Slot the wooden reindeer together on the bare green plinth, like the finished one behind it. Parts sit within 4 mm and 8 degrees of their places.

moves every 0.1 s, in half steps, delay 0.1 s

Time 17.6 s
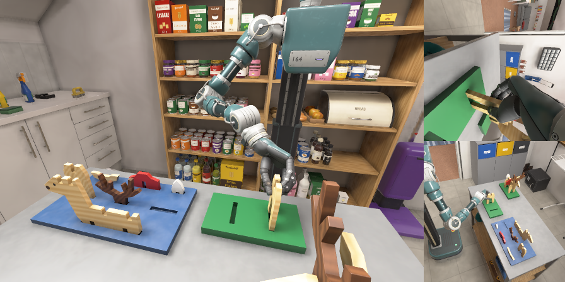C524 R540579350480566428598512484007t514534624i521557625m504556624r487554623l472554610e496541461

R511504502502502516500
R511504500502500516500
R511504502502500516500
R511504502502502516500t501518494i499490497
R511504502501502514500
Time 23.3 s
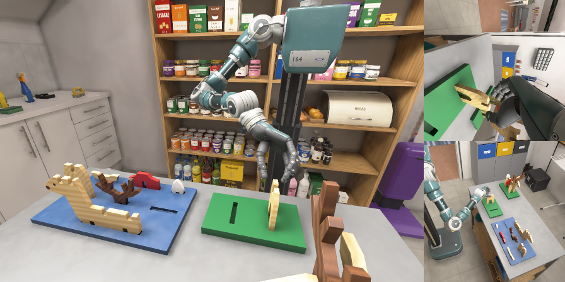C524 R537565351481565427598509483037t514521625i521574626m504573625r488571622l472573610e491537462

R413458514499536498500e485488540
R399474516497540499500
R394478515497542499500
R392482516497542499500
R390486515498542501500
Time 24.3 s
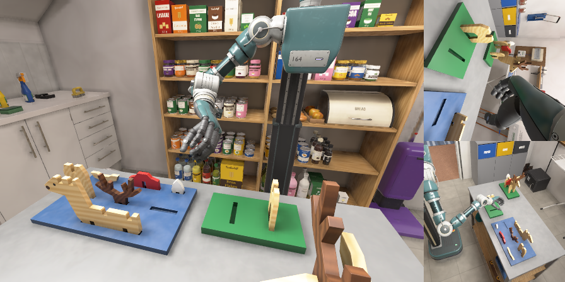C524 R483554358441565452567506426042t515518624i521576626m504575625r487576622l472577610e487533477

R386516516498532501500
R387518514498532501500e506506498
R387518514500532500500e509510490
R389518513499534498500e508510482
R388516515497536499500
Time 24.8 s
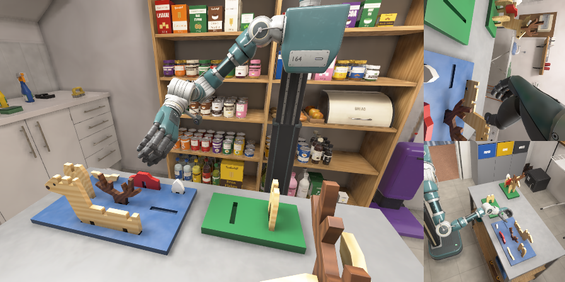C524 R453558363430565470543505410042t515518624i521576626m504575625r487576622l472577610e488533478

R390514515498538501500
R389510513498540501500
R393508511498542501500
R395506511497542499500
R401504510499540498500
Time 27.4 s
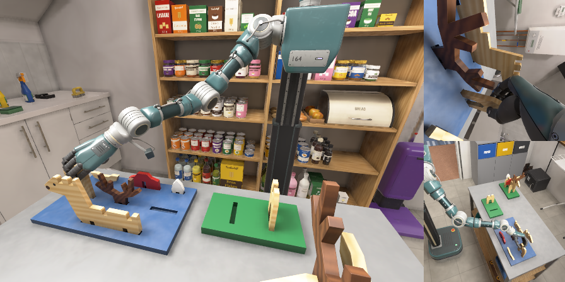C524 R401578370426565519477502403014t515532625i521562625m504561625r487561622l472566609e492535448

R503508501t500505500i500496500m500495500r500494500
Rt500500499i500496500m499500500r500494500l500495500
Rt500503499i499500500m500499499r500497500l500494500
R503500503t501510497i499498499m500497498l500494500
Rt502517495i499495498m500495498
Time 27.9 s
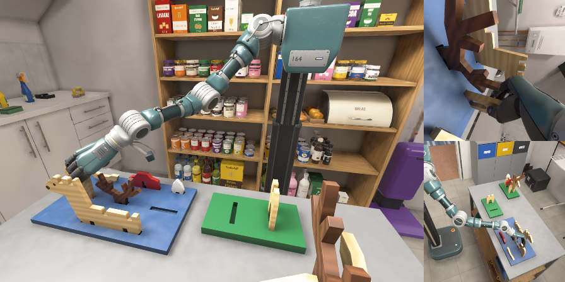C524 R401580370426565519477502403010t515533625i521558625m504558625r487553622l472558609e493535447

Rt502515496m500496499
R503488501t502513496
R503466501t502514496i500493498m500495498
R505438502t502515494i500492497m500494497
R508414505500498500500r501497498
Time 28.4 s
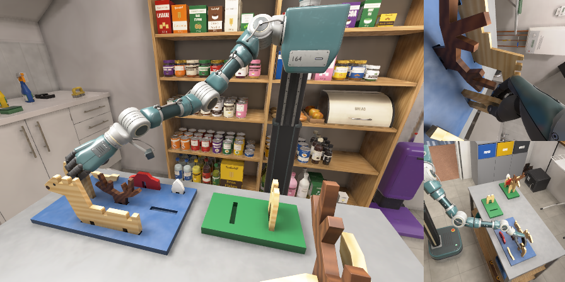C524 R401577370426565519477502403007t515536624i521559625m504558626r487554622l472555609e492535448

R524408512503490501500t501516494i500491497
R550414519506478504500
R577436526508470505500e489504583
R591462529508464505500r500499500e494504590
R594482528508462505500
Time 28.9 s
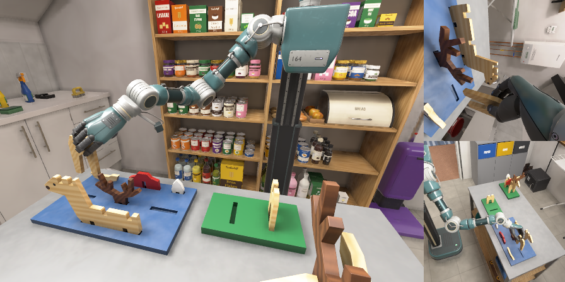C524 R412557374422562510492506400007t516536624i521559625m503557625r488553621l472555609e488534462

R598492526511460506500
R600494521511460506500
R603496518508460505500
R608498512508462505500
R612500508510462505500t499516495m501494498r500498499
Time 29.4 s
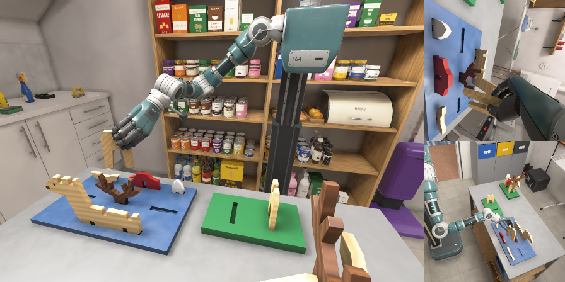C524 R436556378420558487526515405007t516536624i521559625m503557625r487553622l472555609e487532483

R616504500510462505500
R616508494508462505500e498488522
R616512485508464505500e500498506
R616514479508466505500e501504491
R614516473508468505500e499506481
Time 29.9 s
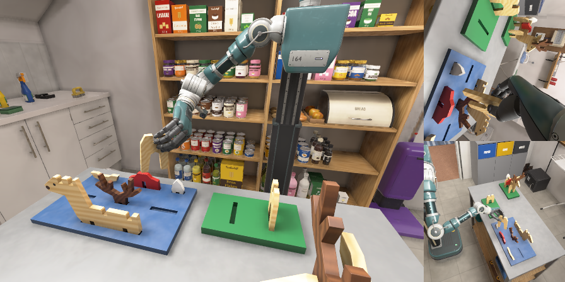C524 R465558376425557467554524419007t516537624i521559626m504558626r487553621l472555609e487529491

R611518472508466503500e499508475
R611518470508464503500e498510468
R608520469510462505500e498510462
R601522467510460505500e498508456
R594524466508460505500
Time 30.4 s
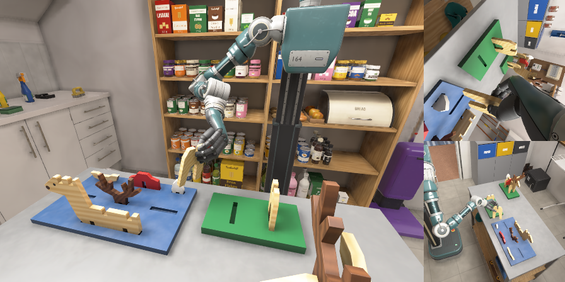C524 R493563367435557450574532441007t516537624i521559626m504558626r487553621l472555609e487532483

R588524466508460505500t498515494i499490496m500493497
R586522467508460505500
R578522468510462505500
R570522471508466505500
R558522478506472504500
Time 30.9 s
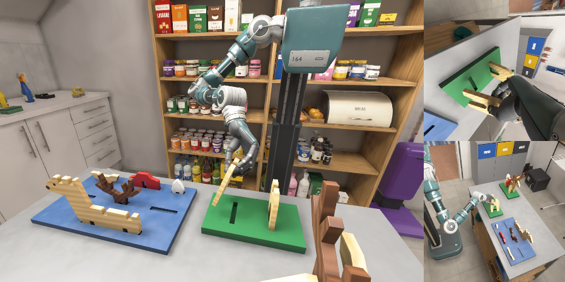C524 R514569358452559435587540472007t515536624i521558625m504557626r487553621l472555609e487534470

R540524487505480502500
R523524493
R509518496500496500500
R504510500
hold
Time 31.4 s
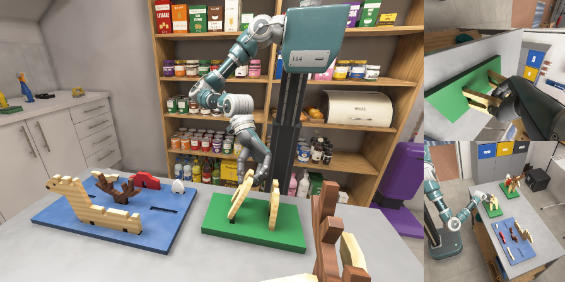C524 R521575355460560431589542484007t515536624i521558625m504557626r487553621l472555609e489536464

hold
R503500501
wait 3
R503504501501498497500
R504510499501496497500
R506512498e506506500
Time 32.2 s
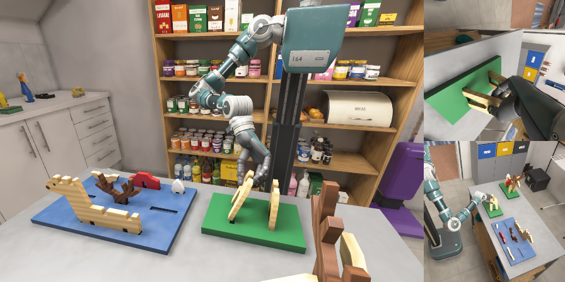C524 R521576355461561431590541485007t515536624i521558625m504557626r487553621l472555609e489535464

R512508498499498498500
R511502500499500496500
R505500502499500492500
R495498504496500484500
R487496505495500476500
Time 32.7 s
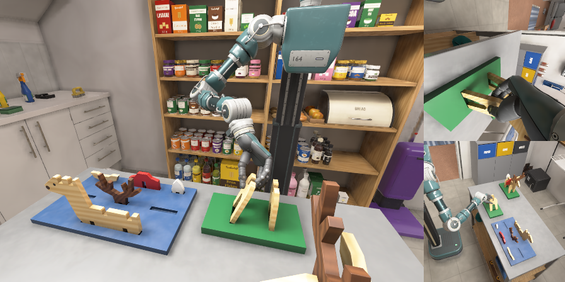C524 R522578354464563431592537486007t515536624i521558625m504557626r487553622l472555609e490537464

R482496505493500471500
R481496505493498471500
R481500507494498472500
R481500505495500476500
R484504504495502482500
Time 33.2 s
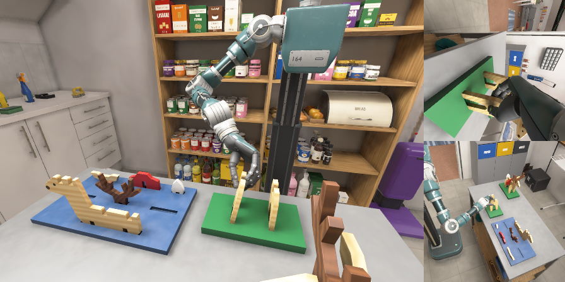C524 R518577356480566427598513485007t514536624i521558625m504557626r487553622l472555609e485531469

R489506504496502491500
R495508504
R497510503
R499510503
R501508502
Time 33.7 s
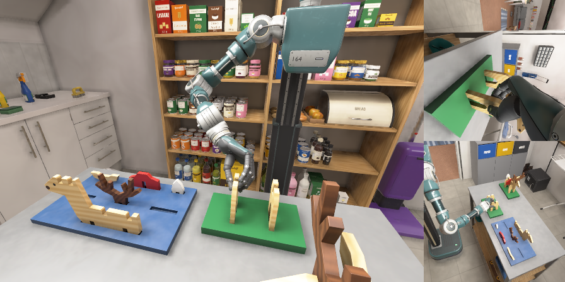C524 R515580356483565426598507484007t515536624i521558625m504557626r487553621l472555609e485531471

R503504501
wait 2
Rm501493496r500499500
hold
Rt499508498i500496499m500497499
R503498501t500501500i500500501m499500500r500500499
Rt500499500i500501500m499501500r500501500l500501500
R501496502t500499500i500502500m500502500r500502500l500502500
R503486501t500498499i500502499m500502500r500503500l500503500
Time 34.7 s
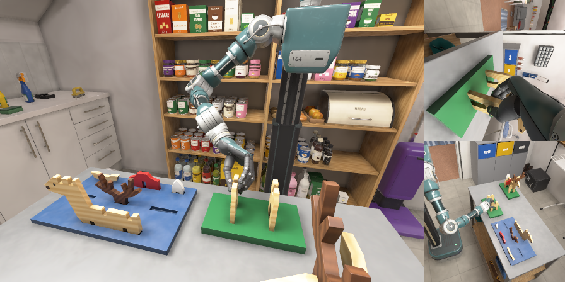C524 R515580356483565426598507484009t515534625i521559626m503558626r487553621l472555609e485531471

R503468501t500498499i500503499m500503500r500503500l500504500
R503448501t500492500i500508500m500509500r501509499l500509500
R503430501t500487501i500514501m500514500r501513500l500516500
R494428500500506500500t500487501i500513501m501513500r500518500l500513500
R478442498500516500500t500491500i500507500l500513500
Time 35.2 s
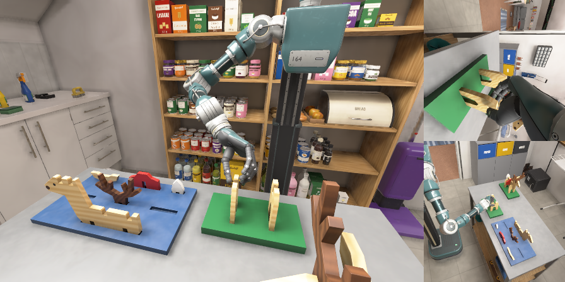C524 R515571356483565426598507484025t515527624i521568625m503567625r488562621l472565610e482528472

R463464497501526497500r500508500
R451482495501534497500
R444492494502538499500l501501500
R439498492502540499500
R436500490502540499500
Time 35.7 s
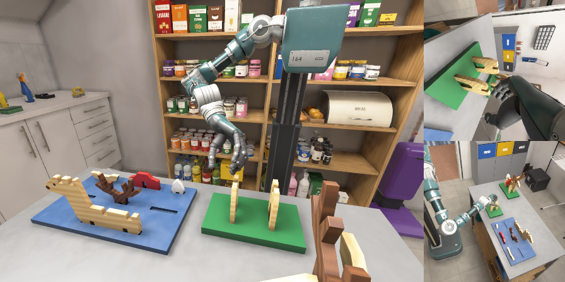C524 R504563355468566433592506462042t515518624i521575625m504575625r488576621l472578610e480525474

R436502490502540499500
R434504491502540499500e526534494
R432506490502540499500e530536488
R427510488502540499500
R424512487502540499500
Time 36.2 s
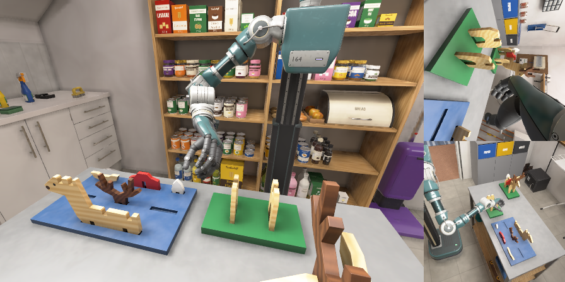C524 R486564353448568449574506433042t515518624i521575625m504575625r488576621l473578610e486532473

R421518484502540499500
R416520483502540499500
R418522482502540499500
R418520482502540499500
R422518481502538499500
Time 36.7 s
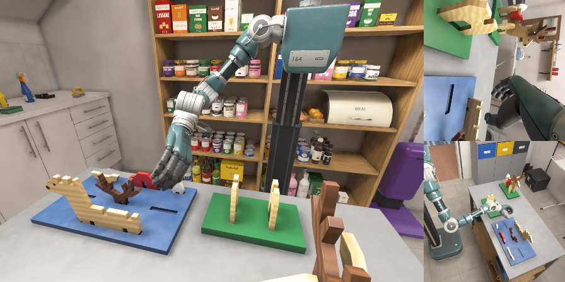C524 R464569349434570471546507412042t515518624i521575625m504575625r488576621l473578610e492538464

R424516480503538501500
R426516481503540501500
R430514480500540500500
R432512479500538500500
R436510480502536499500
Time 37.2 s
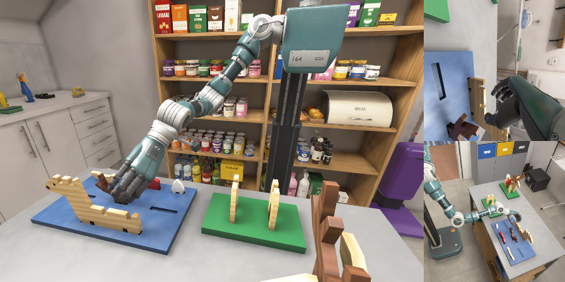C524 R444574345429571496514508401042t515518624i521575625m504575625r488576621l473578610e498540449

R443510481502534499500
R451508485501528502500
R466512490501520502500
R483514496501510502500
R496514500500504500500
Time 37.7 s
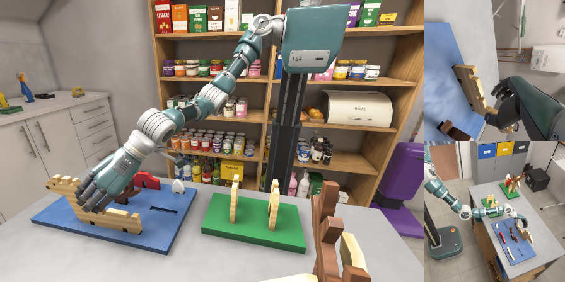C524 R430577342431571516487510401042t515518624i521575625m504575625r488576621l473578610e501535432

R501508502
hold
R503498501
hold
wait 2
R503506503501500502500t500506500i500496500m500495500r500495500l500497500
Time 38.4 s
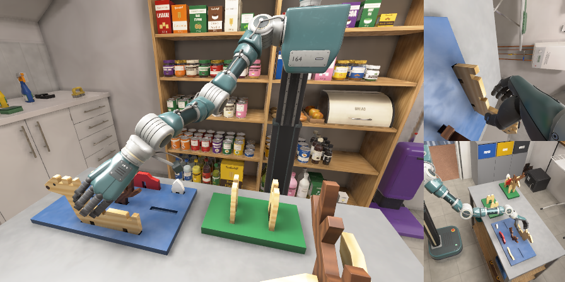C524 R429580342431571517485510402042t515518624i521575625m504575625r488576621l473578610e501534430

R503514503
R503520503501502502500i500495500m500495500
R503520503t500505500i500496500m500495500r500496500l500497500
R503520503501500502500t500504500i500496500m500495500r500496500l500496500
R501520504t500504500i500496500m500495500r500496500
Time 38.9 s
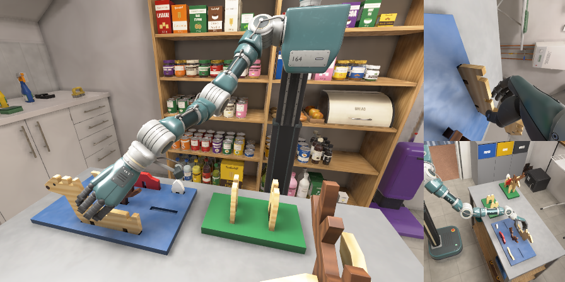C524 R429584342431570518484510402029t515525624i521569625m504568626r488570621l473574610e502534430

R503518501t500504500i500496500m500495500r500496500l500496500
R503518501t500504500i500496500m500495500r500496500l500495500
R504518500t500505500i500495500m500495500r500496500
R503518503t500504500i500495500m500494500r500496500l500494500
R503514503t500505500i500495500m500494500r500496500l500494500
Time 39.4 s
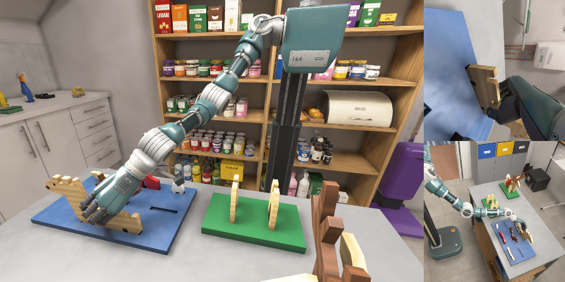C524 R429589342431570518484510402015t515531625i521562625m504560626r488563621l472567610e503534428

R503508503t500505500i500495500m500494500r500496500l500494500
R503502501t500505500i500495500m500494500r500496500l500494500
Rt500505498i500498499m500498499r500493500l500492500
Rt501513495i500495497m500497497r500493500
Rt502521492i499491496m500495496
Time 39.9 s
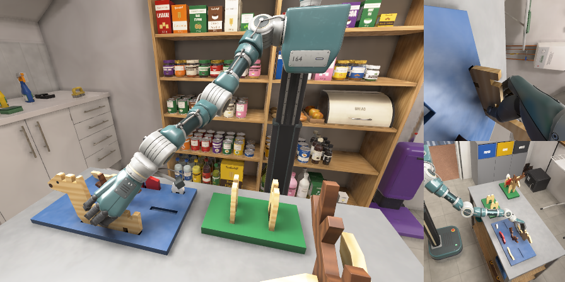C524 R429591342430569518485510402009t515533625i521559626m504556626r488556622l472557610e503534427

Rt503521492i499490496
R503486503m500493497r500497499
R503464503i500489496r501496498
R505434502
R515410501
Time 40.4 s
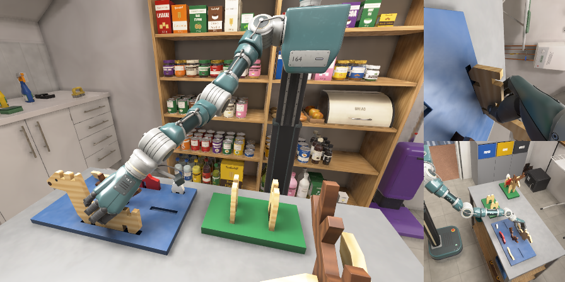C524 R429587342430570518485510402007t516536624i521559625m504556625r488553621l472554610e503534428

R531398497t500519492r500499500
R550396491501500502500
R571404490501498504500
R586412488503498503500
R594420489503498503500
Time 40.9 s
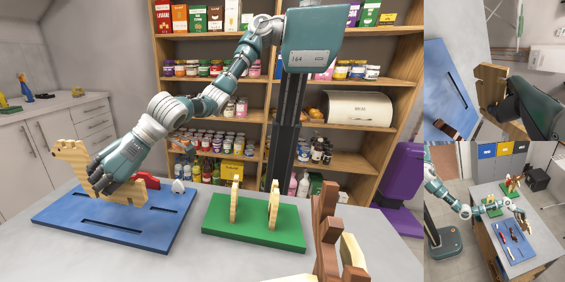C524 R440564340429569517486510402006t517536624i521559625m503556625r488553622l472554610e502536432

R600428491t499519493r500497499
R606438497503498501500
R608446503503498503500
R615456509
R617468515503500501500
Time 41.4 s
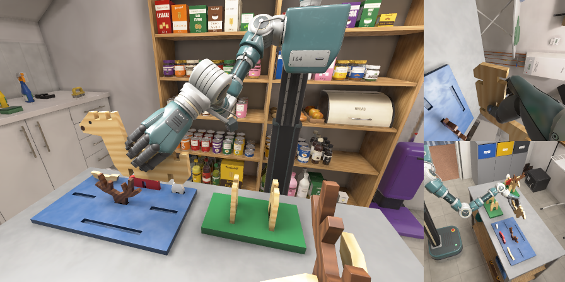C524 R465548339428567518487512402006t516536624i521559625m503555625r487552621l472554610e508539430

R621478518503498501500
R621484520
R621490520503498503500
R619494520e531510492
R620500522503498503500t498519493m501494497e528508494
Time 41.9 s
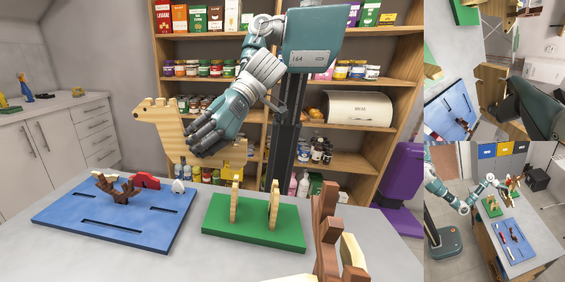C524 R495543343427566517489514402006t516536624i521559625m503555625r487552621l472554610e519544429

R621506524e538510494
R611520521503498501500
R593536518503500501500
R563548512503500501500
R531552507
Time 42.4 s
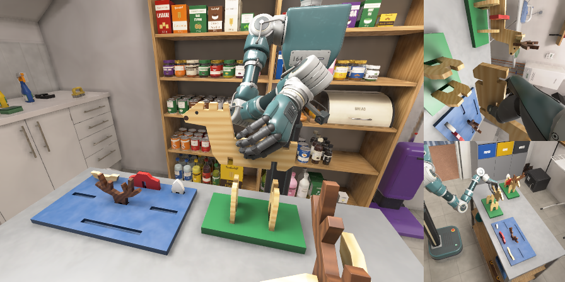C524 R521548348425564518490515402007t516536624i521559625m504555625r487552622l472554610e529548429

R510540503
R503524501
R504510500
hold
R503500501t497519493r501497498
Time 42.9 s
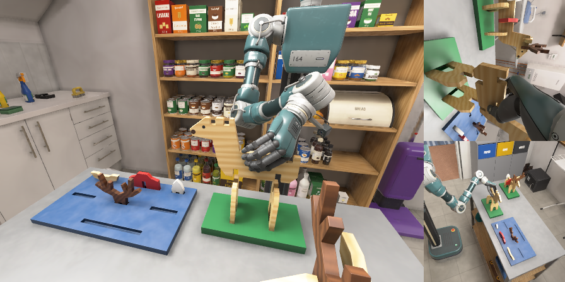C524 R523556349426564518490516402007t516536624i521559625m504556625r487552622l472554610e531550432

hold
hold
hold
R503508501501498502500
R505518502501494504500
R505526502501494504500
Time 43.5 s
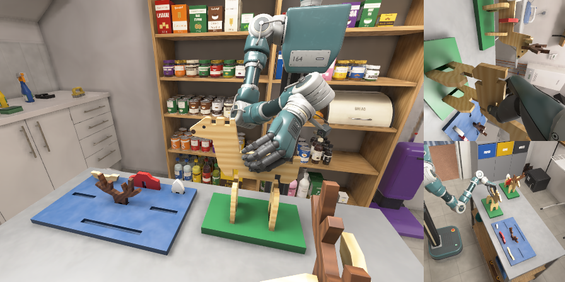C524 R523556348425564518490516402007t516535624i521559625m504556625r488552621l472554610e531550433

R503526501
R503526501
R503526501
R503524501
R503520501
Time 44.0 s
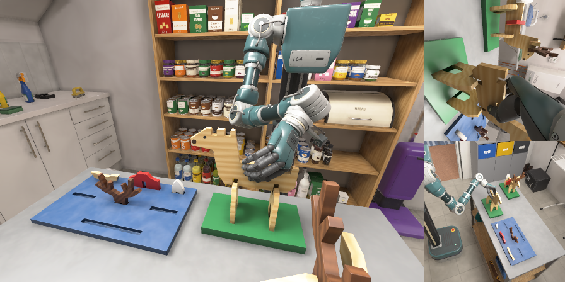C524 R523563348424563516493516402007t516535624i521559625m504556625r488552621l472554610e531552436

R503514501
hold
R503502501
hold
hold
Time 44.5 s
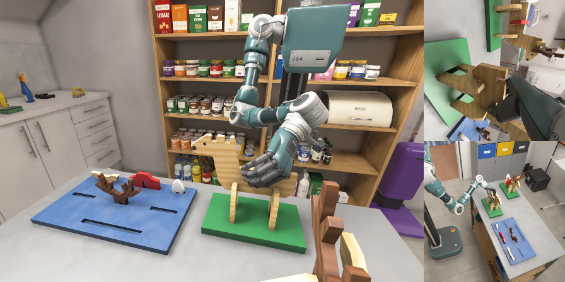C524 R523567348424563516493516402007t516535624i521559625m504556625r488552621l472554610e531552437

hold
R503506501
R503516501
R503520503t496519492r500498499
R503518503
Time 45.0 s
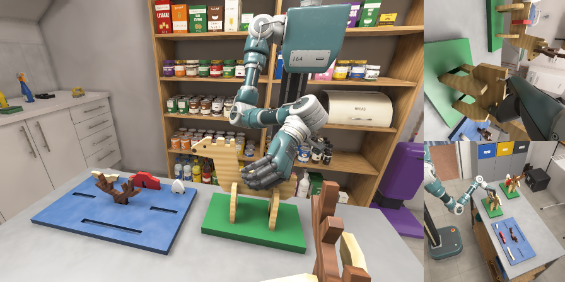C524 R523569348424563516493516402007t516535624i521559625m504556625r488552621l472554610e531552437

R503512501
R503508501
hold
hold
Rt498509497i500494498m500497499r500498499
R501498502t501500500i500499500m500499500r500500501
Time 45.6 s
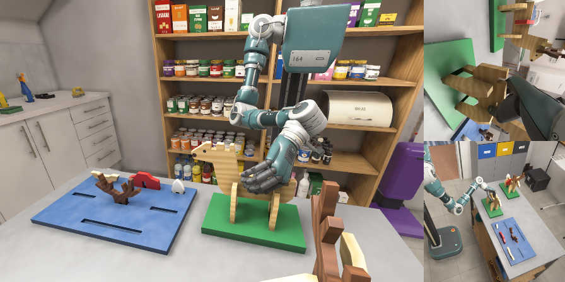C524 R523572349424563516493516402007t515536624i521559625m504556625r487553621l472554610e532553438

R501496502t500499500i500501500m500501500r500501500l500501500
R501492502t500499500i500502500m500502500r500502500l500502500
R503478501t499499500i500502500m500503500r500503499l500503500
R503458501t499498500i500503500m500503500r500504500l500504500
R503436501t499491500i500508500m500510500r500509500l499511500
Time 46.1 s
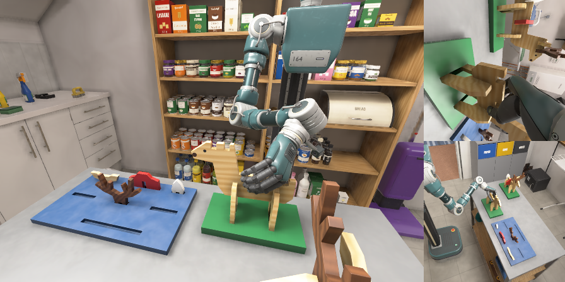C524 R523570349424563516493516402011t515533624i521561625m504558626r487555621l472556610e531553438

R503422503t500487500i500514500m500514500r500513500l500517500
R502408510t500487500m500514500r500517500l499517500e490484468
R497402525500502500500i500507500m500509500r500513500l501511500e485484472
R490408551l501506499
R483424577498504501500t500499500
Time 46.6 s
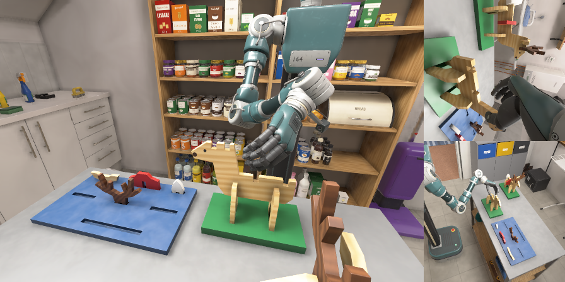C524 R523550350424563516493516402040t515519624i521575625m504574626r487573621l471575610e530550432

R474448598
R466466605498504501500e479518562
R452490602498506501500e492528585
R438510588496508501500e508532598
R423538556496508501500e497524598
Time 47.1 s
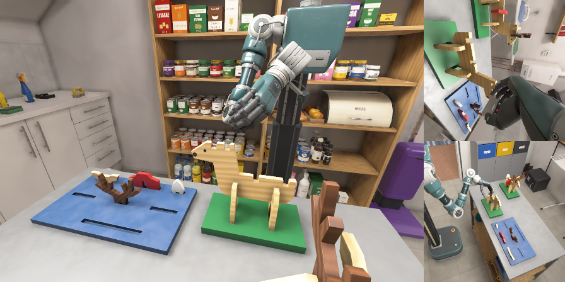C524 R515538373425564516490514401042t515518624i521575625m504575626r487575621l473578609e525553444

R414560521496506501500
R414576495496506501500
R419582484496506501500
R425586484494506502500
R428590485494506502500
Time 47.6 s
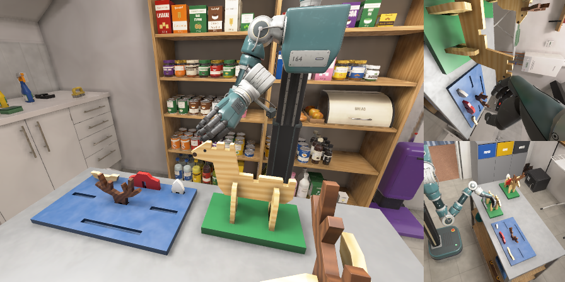C524 R494553378425564519485511402042t515518624i521575625m504575626r487575621l473578609e521556463

R432592490492506501500
R438590490492508501500
R450580492492506501500
R461568494494504500500
R477550496
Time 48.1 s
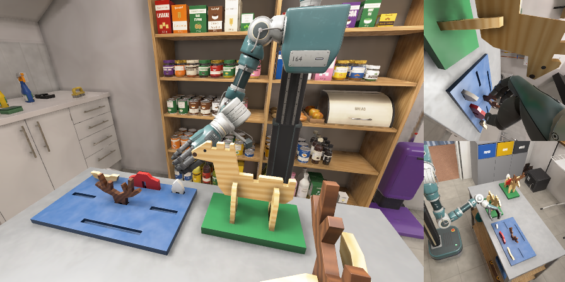C524 R477575375426564520478505402042t515518624i521575625m504575626r487575621l473578609e519555470

R491532499498502501500
R500516500
R503508501
hold
R503500501
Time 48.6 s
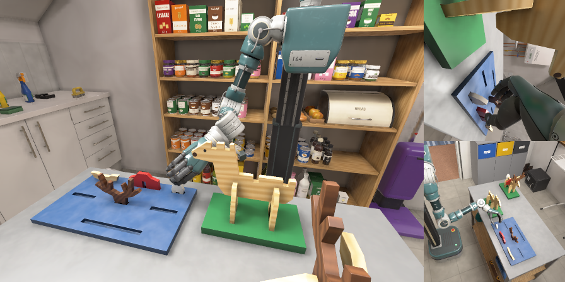C524 R473583375426565520477503403042t515518624i521575625m504575626r487575621l473578609e520555470

hold
hold
R504504500t500505500i500495500m500494500r500496500l500494500
R504508500
R504512500t500505500i500495500m500494500r500496500l500494500
R503510501498498501500t500504500i500495500m500494500r500496500l500495500
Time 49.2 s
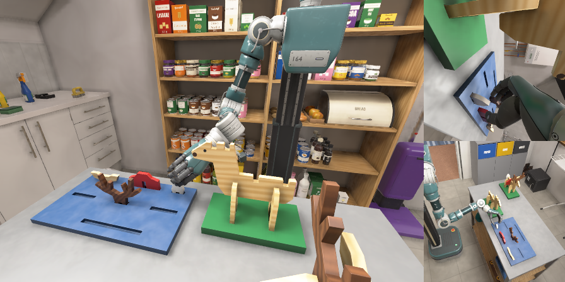C524 R474584375426565520477503403033t515522624i521571625m504570626r487572621l473573609e520555470

R503512501t500504500i500495500m500494500r500496500l500495500
R503512501i500495500m500494500r500496500l500495500
R503512501t500504500i500495500m500494500r500496500l500495500
R503512501t500504500i500495500m500494500r500496500l500495500
R503512501t500504500i500495500m500494499r500496500l500496500
